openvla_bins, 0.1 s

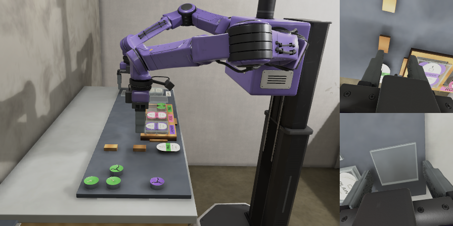R -197 -131 1454, -4 93 35, -100 -3 -4, 94. L -93 39 924, -5 93 36, -5 -37 93, 46. Base. Camera 454, 4 -93 -36

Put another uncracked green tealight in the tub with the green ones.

128 128 128 128 128 128 255 125 135 111 128 128 128 126 128 128 128
